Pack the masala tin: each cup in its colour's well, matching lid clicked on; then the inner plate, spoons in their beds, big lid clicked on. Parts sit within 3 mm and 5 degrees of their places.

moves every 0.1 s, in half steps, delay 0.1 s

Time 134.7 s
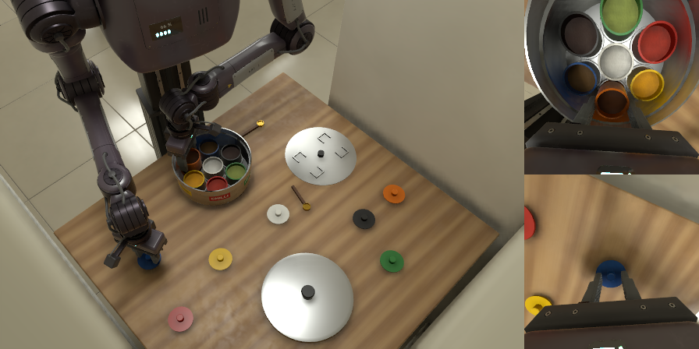C557 R426789375500600501407500538034e390720456 L447783443500600500471500404055e516721500

L500510502
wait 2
R500500502500500500466 L500500502500500500510
L500498502500500500507
hold
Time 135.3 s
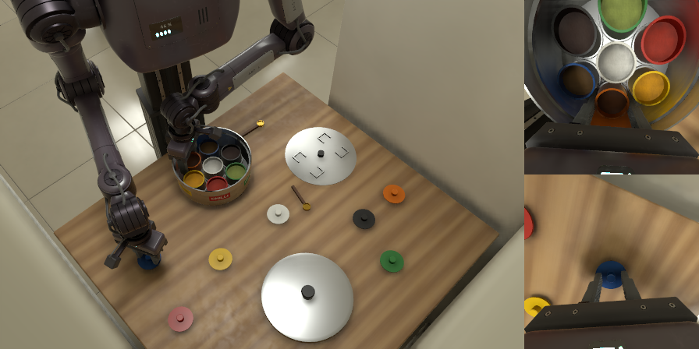C557 R426789375500600501407500538034e390720456 L447785443500600500471500404055e516721500

L498496502
L498486502
R500496502 L500470502
R500486502 L500444502
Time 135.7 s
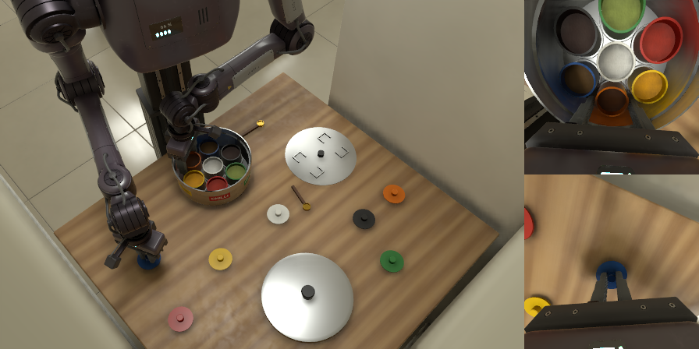C557 R426789375500600501407500538014e390720456 L447782442499600500471500404062e516721500

R500472502 L502424502
R500446502 L514430495
R500426504 L531450486
R505428514500498502500 L560472470500498498500e494494530
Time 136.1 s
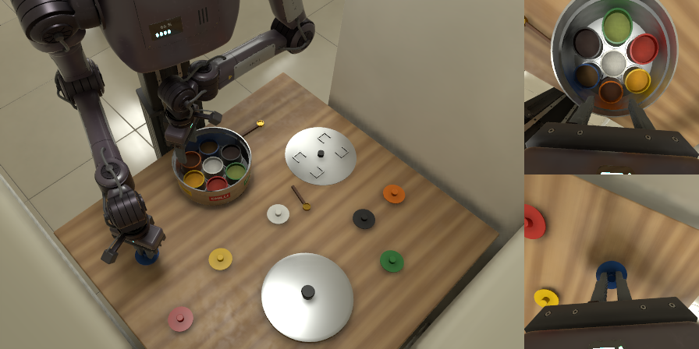C557 R426778375500600500407500538014e390720457 L450768441499600500471500404062e516721502

R512444529500492502500 L584490455500496498500
R523460555500480500500e476484527 L593500451500496500500
R533474578500470500500e462478534 L593504451500496500500
R533484584500466500500e449478525 L593506451
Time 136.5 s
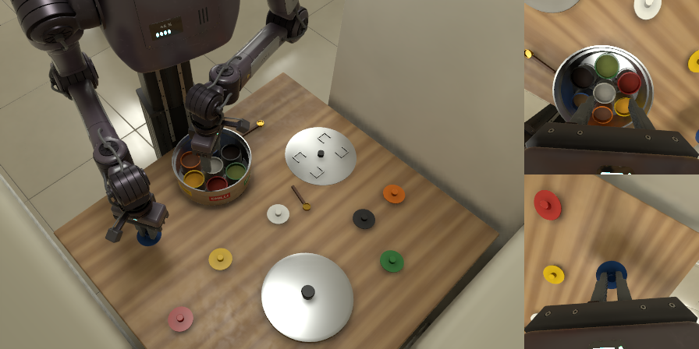C557 R431769386499600500403499524014e383716462 L469767430499600501474501403062e511719510

R531490578502464500500e449480511 L595506448498496498500
R530492572502464498500 L595506448498494498500
R530494568500462498500 L595506448500494500500
R528494568500462500500 L595506446500494500500
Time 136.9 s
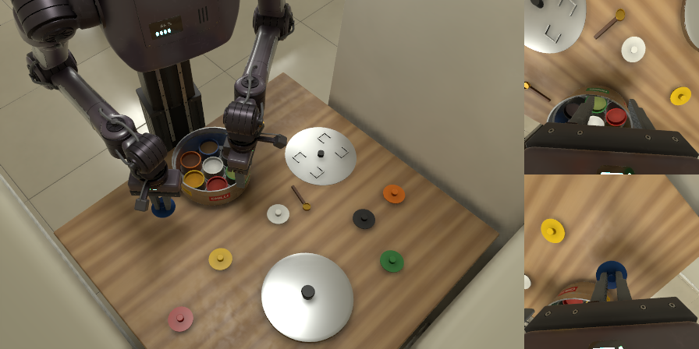C557 R438767402500600500400500497014e371712462 L490768419499600501477500403062e501721508

R528494566502464500500 L595506446
R528494565502464500500 L595506448498496498500
R528494565500464500500 L595504448498494498500
R528494566500464500500 L595504448500494498500
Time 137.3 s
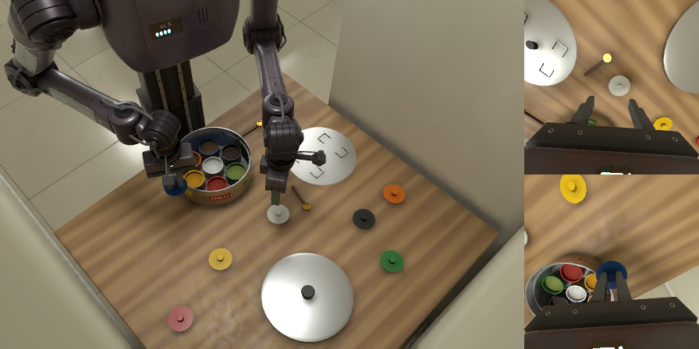C557 R443766414499600500404499472014e365711456 L509770409499600500480500402062e497723500

R526492567502464498500 L593504449500494498500
R526492567502464498500 L593504449498494498500
R528494570500464500500 L595504448498496498500
R530494574500464500500 L595504450500496500500
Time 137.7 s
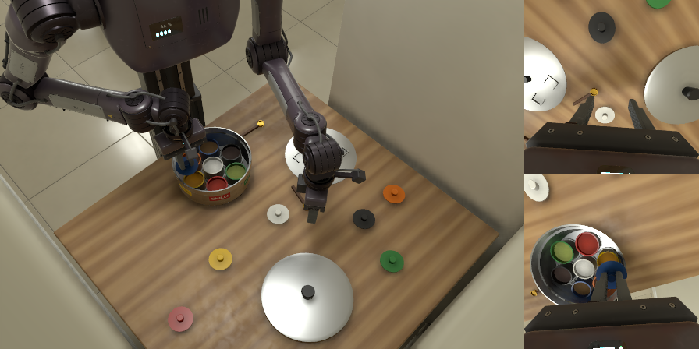C557 R450764431500600500417499444014e362713444 L533771396500600500485500401062e501724480

R530492576502464500500 L595504450500494500500
R535492580502466500500 L593504451
R535496582500468500500 L593504451498496498500
R526504565500476500500 L593504451498496498500
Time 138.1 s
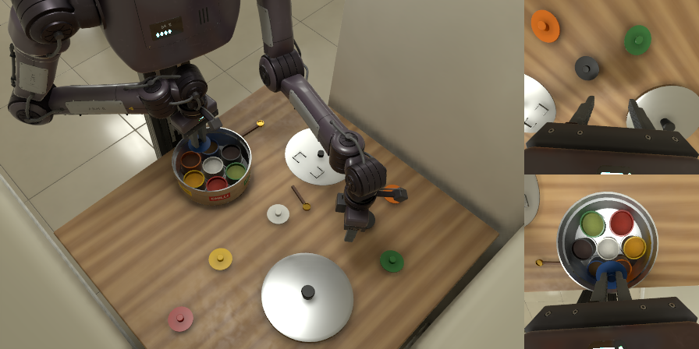C557 R458763448500600499435499424014e370718438 L554773384499600501488501401062e511720464

R514510541500486500500 L593504451498496498500
R507514520 L587506453500496498500
R500518506 L576508460
R496518502 L549512475498498498500
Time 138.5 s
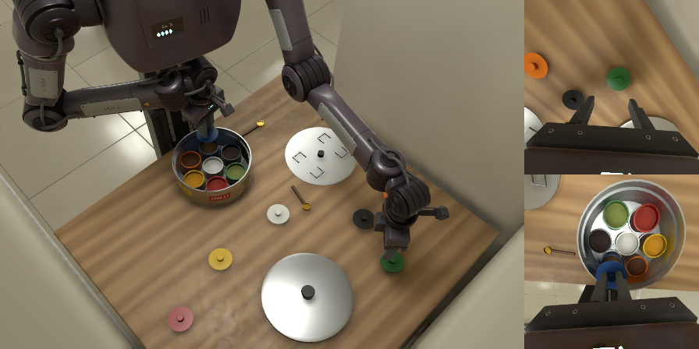C557 R460766453499600499439499420014e374719436 L573775374499600501491501400062e524709449

R496516502 L522514491
L504508500
hold
hold
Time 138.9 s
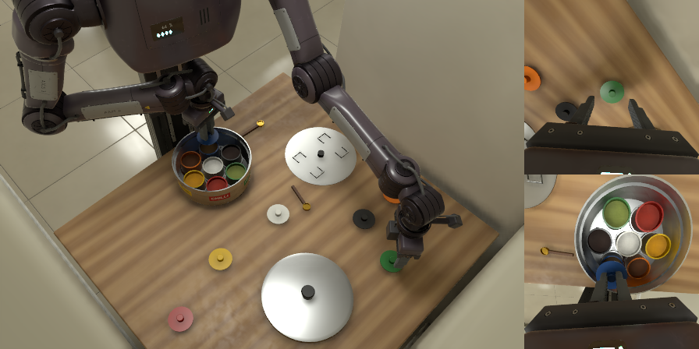C557 R460768453499600499439499420014e374719434 L576777372500600500491500400062e526707447

R498500500
hold
hold
L496498500
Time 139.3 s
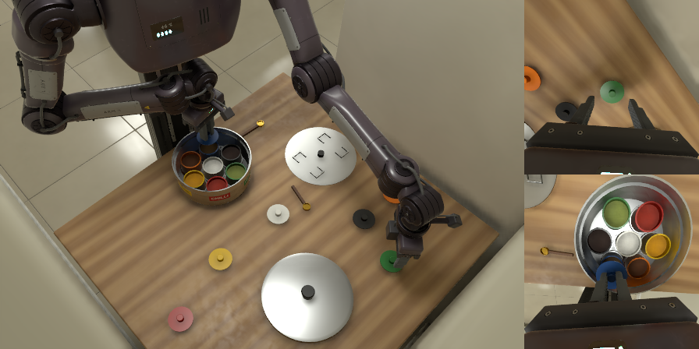C557 R460768453499600500439499420014e374719434 L576777372500600500491500400062e526707447

hold
hold
hold
R498518502 L496514500500500500472
R496536502 L496532498
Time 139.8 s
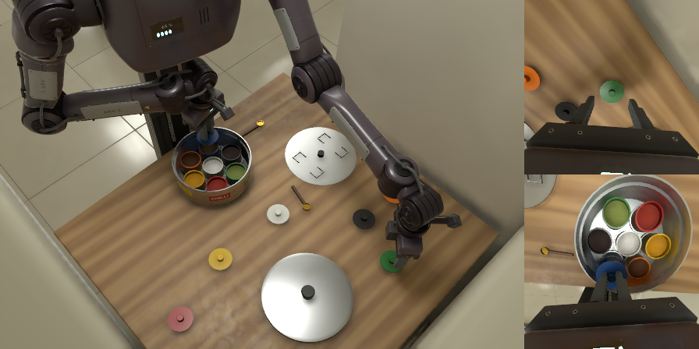C557 R460769453500600500439499420014e374719434 L576777372500600500491500400062e526707446

R496540500 L496542500
R498534500 L498542500
R500526502 L498534502
R498520504 L498520502
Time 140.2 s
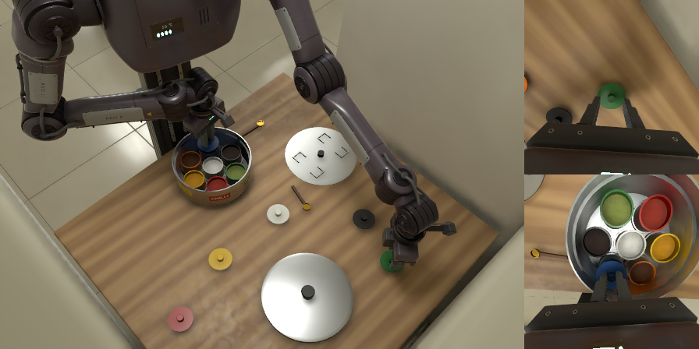C557 R460777453499600499439499420014e375720429 L575787372500600500491500400034e528704444

R498516502 L498508504
R498514500 L498500502
R498514500
R498512502
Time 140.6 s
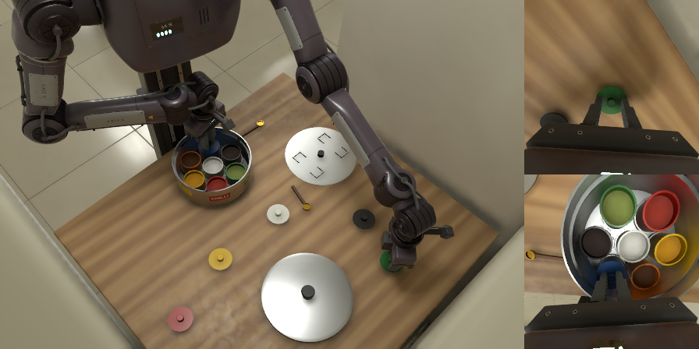C557 R460779453500600499439499420014e375720428 L575789372500600500491500400034e528703443

hold
hold
hold
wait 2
L500498504
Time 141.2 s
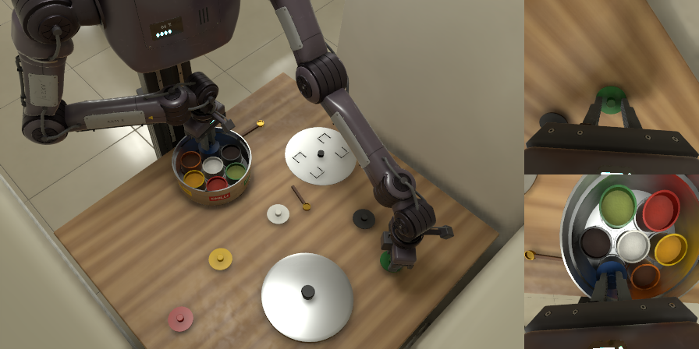C557 R460779453500600499439499421014e375720428 L575789372500600500491500400034e528703443

hold
hold
hold
R498504502502500500519 L500496504500500500466
R498500502
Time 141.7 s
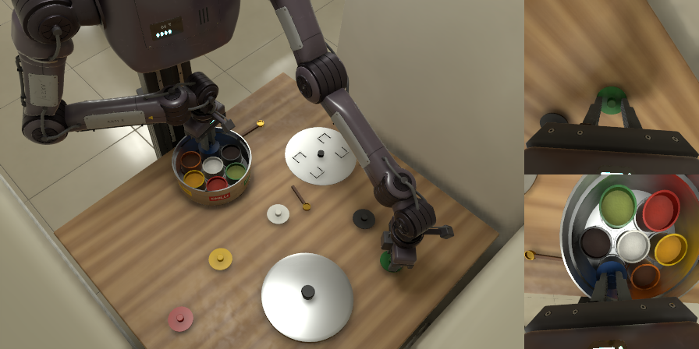C557 R460779453500600500439499421014e375720429 L576789372500600500491500400034e528704443

R498498502 L500498504
R498496502
R498488502
R498476502 L498496502
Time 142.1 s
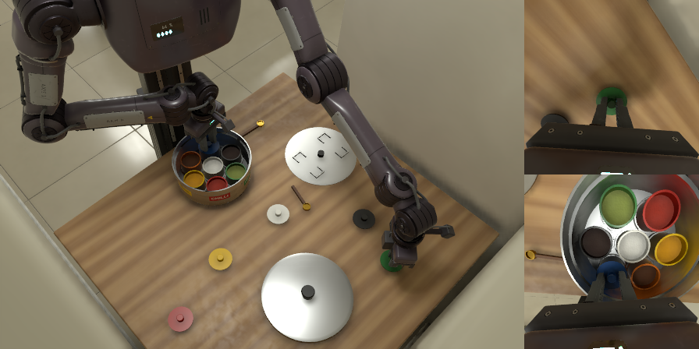C557 R460779453500600500439500421032e375720429 L576789372500600500491500400015e528704443

R498456502e496500534 L498486502
R498440498 L498474502
R501446484498502500500 L496450502
R504462464498504500500 L494430504
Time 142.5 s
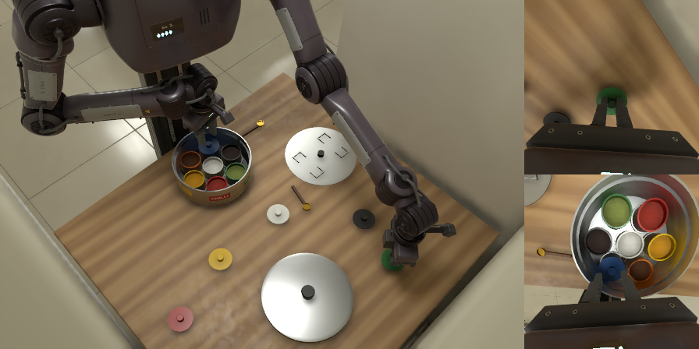C557 R460768452500600500439500421033e373719437 L576785372500600500492500400014e527706446

R506482436500508500500 L483434511
R509496411500512500500 L465448520
R510506401500516500500 L440466536
R512508401498516500500 L419478551
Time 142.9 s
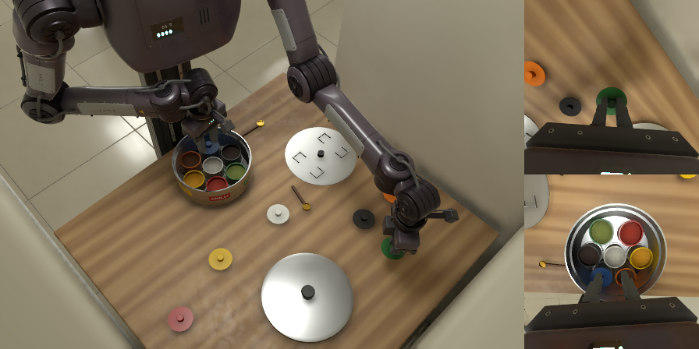C557 R462765437500600500434500425033e375719445 L571772375500600499491499400014e520713453

R512510401498518500500 L409488557
R514510401498518500500 L407492557
R514510401498518500500 L409494557
R514510399498520500500 L407496557
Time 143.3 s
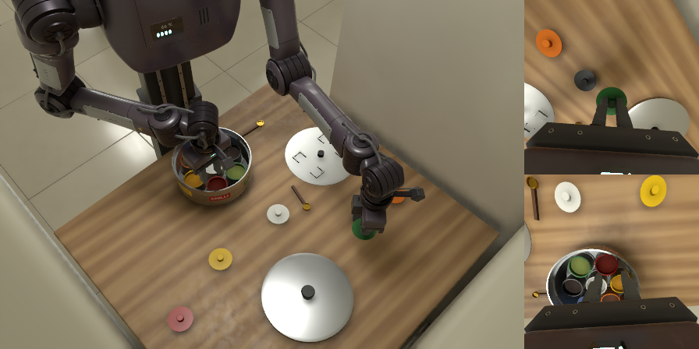C557 R465768415499600500424500435033e384721447 L552769387500600499491499400014e508722469

R512510399500520500500 L407496557e452514567
R512510399500518498500 L407494557
R512510401498516498500 L409494557
R513512405498514500500 L409494559
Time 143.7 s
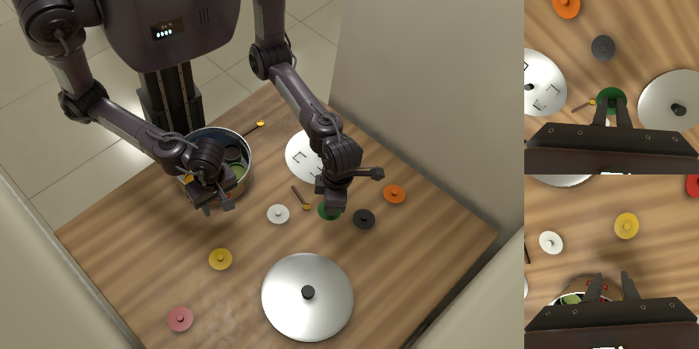C557 R468770392500600501416500447033e397723442 L532768399500600499491500400014e499724486

R513516415498512500500 L409494557
R510520431498508500500 L409494557
R504524460498504500500 L409494557
R499522486 L409494557
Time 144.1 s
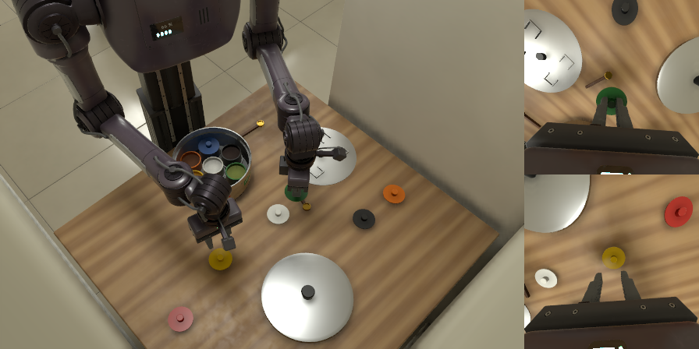C557 R470774375499600501412500453033e404724433 L512767412500600500491500400014e497722503

R498512500 L409494557
L409494557
L411494557
L415496553
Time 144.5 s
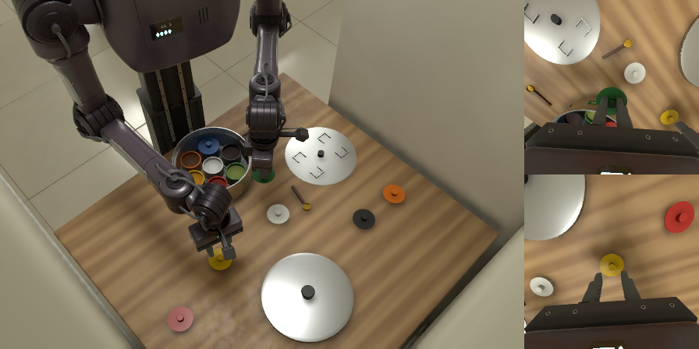C557 R470777374499600500412499453033e403724433 L492765424500600500491500400014e505718515

L430502542
L452506531
L473508516
L490510505
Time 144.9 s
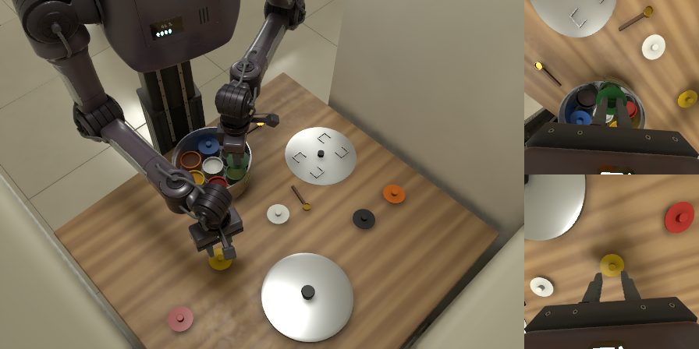C557 R470777374499600500412499453033e403724433 L479766433500600500491500400014e512716517

R498500502 L498512502
L500512502
hold
hold
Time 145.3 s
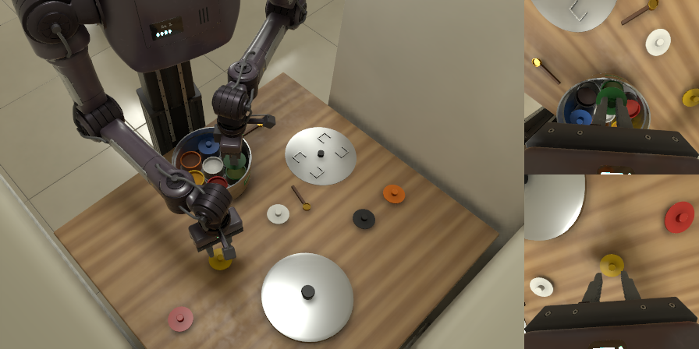C557 R470777374499600500412499453033e403724433 L479768433500600500491500400014e512716517

hold
R498516500 L500518500
R496534500 L500536500
R496544500 L500538500
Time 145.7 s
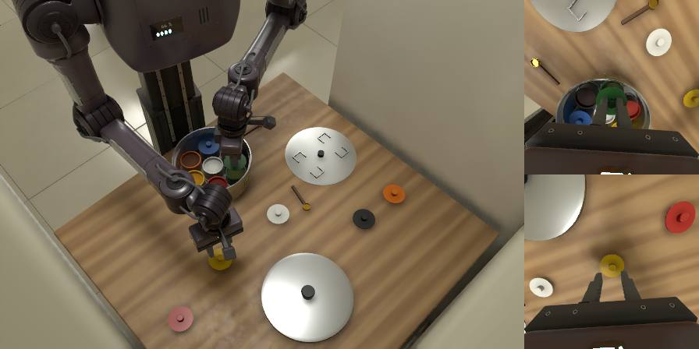C557 R470780374499600500412499453033e402724432 L479771433500600500491500400014e512716517

R498544500 L498534500
R498536502 L498528502
R498522502 L498520502
R500510502 L498516502
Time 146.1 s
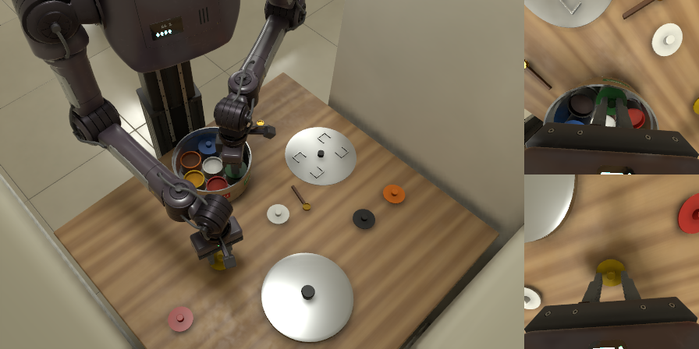C557 R470789374499600500412499453033e401724430 L479778433500600500491500400014e511716517

L498514502
L498516502
hold
hold
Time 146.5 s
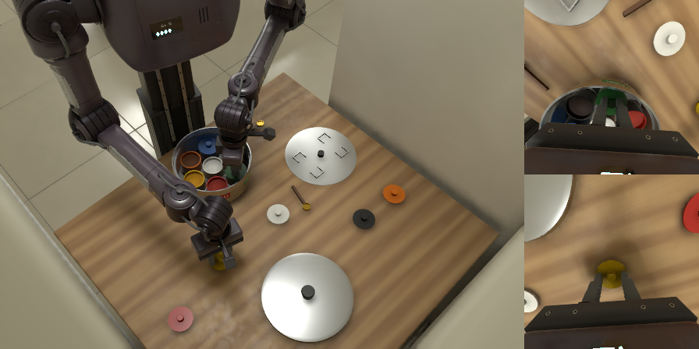C557 R470789374499600500412499453033e401724430 L479779433500600500491500400014e511716517

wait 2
R500498500500500500466 L500504502500500500520
L500500502
L500498502
L500496502
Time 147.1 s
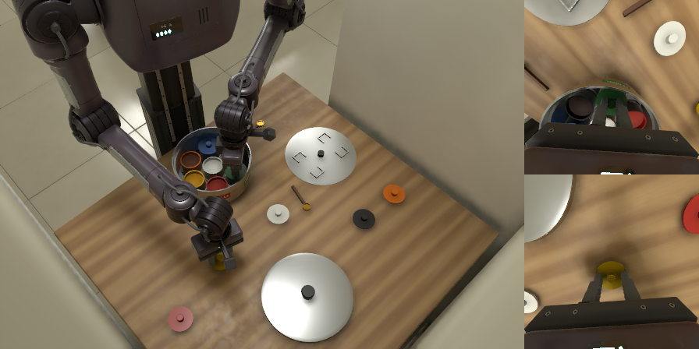C557 R470789374499600500412499453028e401724430 L479779432500600500491500400021e511716517

R498498502 L498484502
R498496502 L498472502
R498488500 L500456500
R498476500 L504446496500502500500
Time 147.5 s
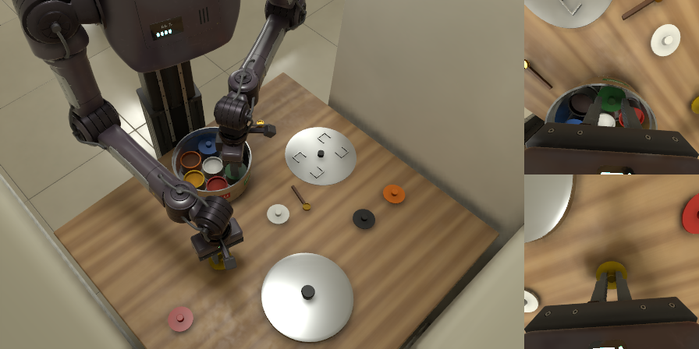C557 R470788374499600500412499453014e401724430 L479774432500600500491500400034e512716517

R498450502 L521458479500508500500
R498428504 L542480460500518500500e451516481
R495428514 L557500445502526500500e442520465
R488442531 L564512436502532498500e447522451
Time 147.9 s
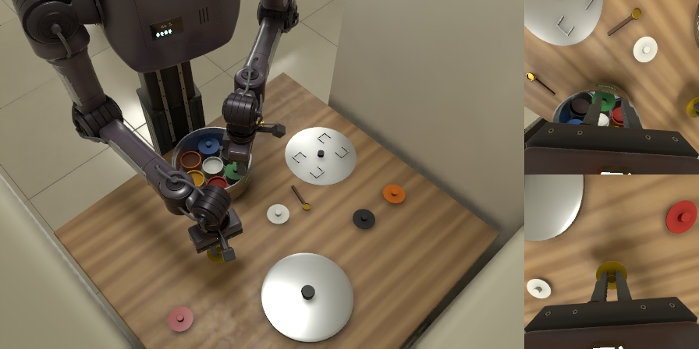C557 R470775375500600500412500453014e403724434 L488768424499600500479500402034e503719513

R478458561e481498547 L566518432500536498500e460520440
R467470588 L566520434498534500500
R462478602 L561522442498528500500
R462484604 L549522453498522498500
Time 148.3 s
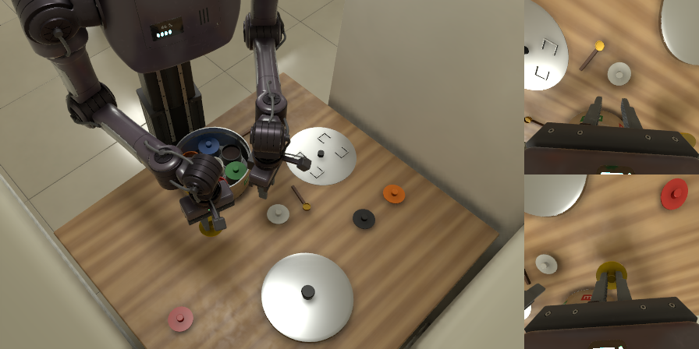C557 R464768392499600500412499453014e393723446 L502773410499600500455500410034e496723500

R462488604 L530520470500514498500
R462488604 L513516487
R464488604 L504510498
R466490598
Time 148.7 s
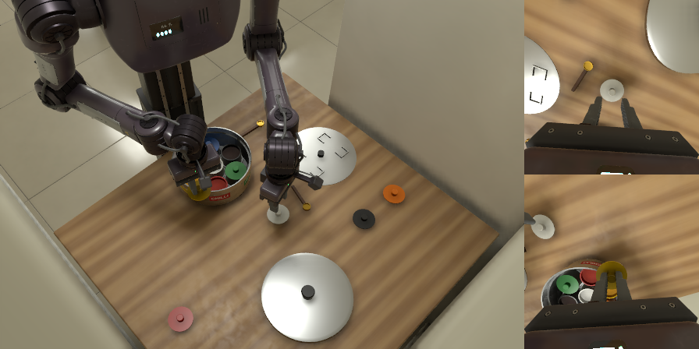C557 R456765414499600500412499453014e375717451 L507777405500600501450501413034e497724495

R472498578
R481508551
R491514525
R498516508
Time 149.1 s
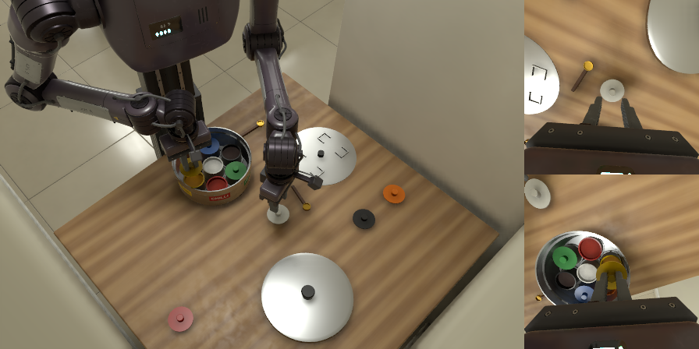C557 R451766426499600500412499453014e365714447 L506777406500600501450501413034e497724495

R500516502
R500514502
R500508502 L498498502
hold
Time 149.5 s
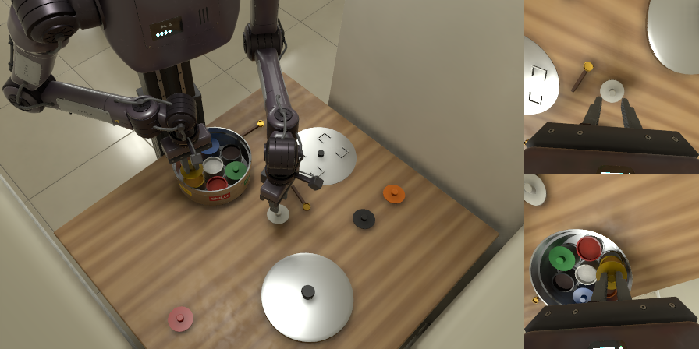C557 R451769426499600500412499453014e365714446 L507777405500600501450500413034e497724495

hold
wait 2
R500518502 L500518502
R500536502 L500536500
R500540500 L500546500
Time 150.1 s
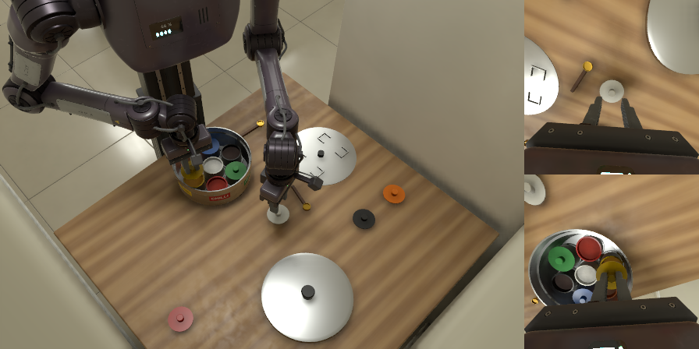C557 R451771426499600500412499453014e365714444 L507780405500600501450501413034e498724495

R498536500 L500546502
R498526502 L498534502
R498518502 L498520502
R500516502 L500510502
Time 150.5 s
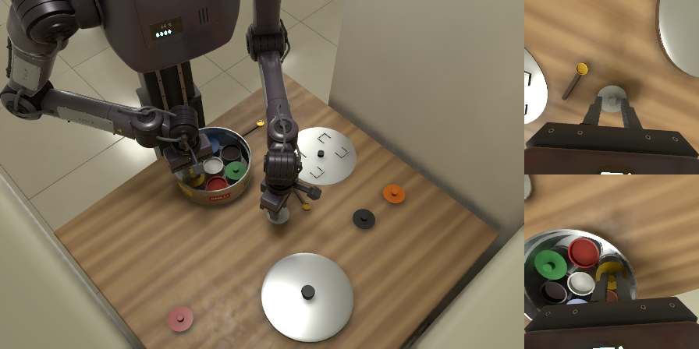C557 R451779426499600500412499453014e364715441 L506788405500600501450501413034e499724494

R500516502 L500502502
hold
hold
hold
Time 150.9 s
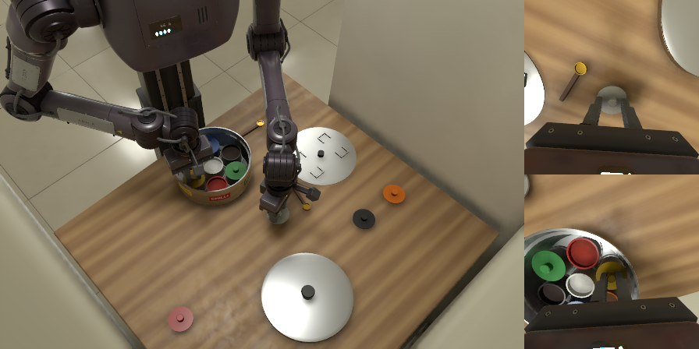C557 R451779426500600500412500453014e364715440 L506789405500600501450501413034e499724494

hold
R498514502
L502500500
hold
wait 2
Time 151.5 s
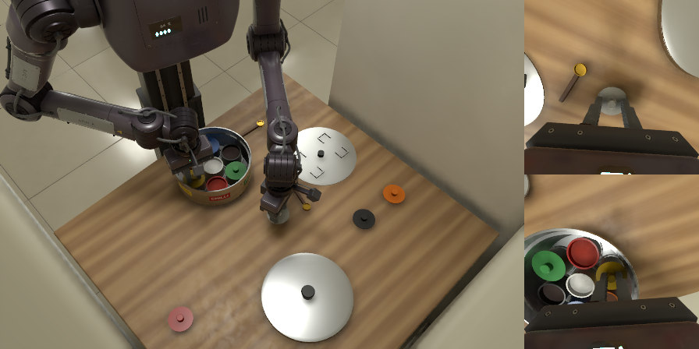C557 R451779426500600500412500453014e364715440 L507789405500600501450501413034e499724494

R498506502500500500519 L500498500500500500466
R498500502
R498498502
R498496502 L500498502
R500482502
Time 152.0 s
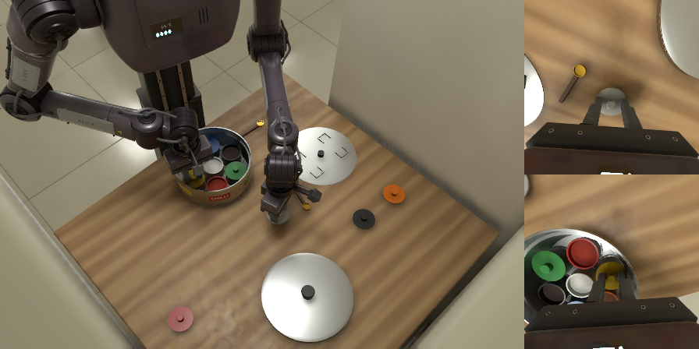C557 R451779426499600500412500453033e364715440 L507789405500600501450501413031e499724494

R500466502 L500498504
R500446502e508498536 L500490504
R500438494 L500476502
R500450468500504500500 L500450502
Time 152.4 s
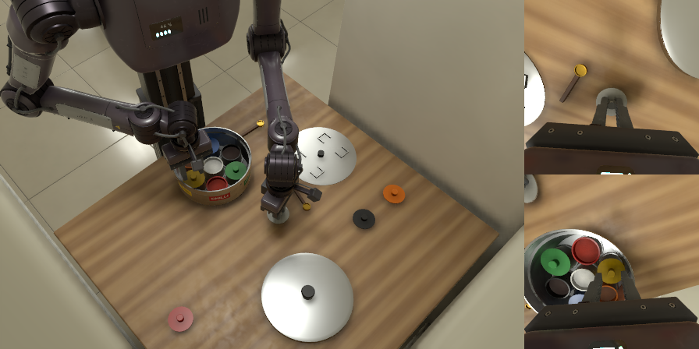C557 R451772426500600500412500453033e364714445 L507788405500600501450501413015e499724494

R499470440500508500500 L498426502
R497492416500510500500 L490424507
R496506400500512502500 L479438515500500500500
R496510394498514500500 L454454535
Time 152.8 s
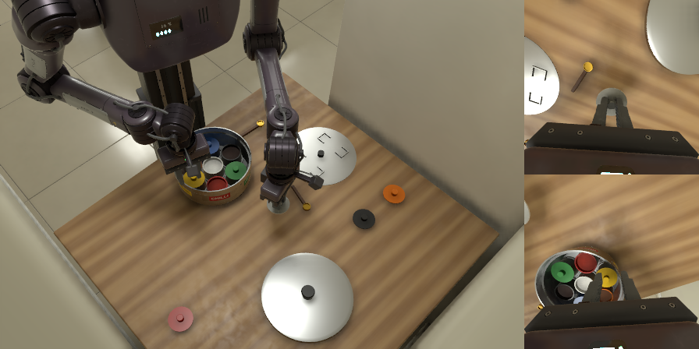C557 R451766411500600501409500459033e377717456 L506773406500600500450500413015e496723496

R498510394498516500500 L431466552
R496510394498518500500 L418476565
R496510396498518500500 L414484567
R498512394498518500500 L412486567e527486545
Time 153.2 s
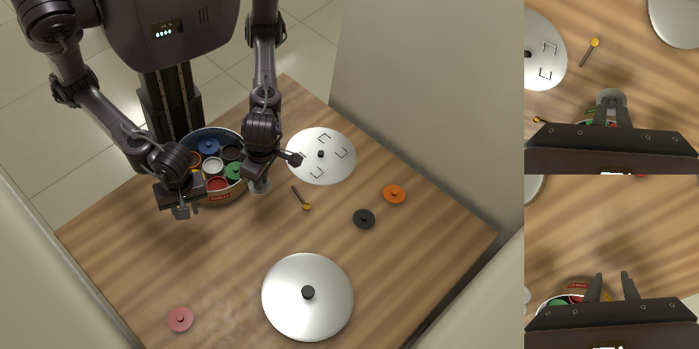C557 R450768388500600501404500471033e391721451 L490766418500600500450500413015e500721508

R500512392498518500500 L412488565
R498512392498518500500 L412488563
R498510392498516500500 L417490561
R496510392498514500500 L437498550
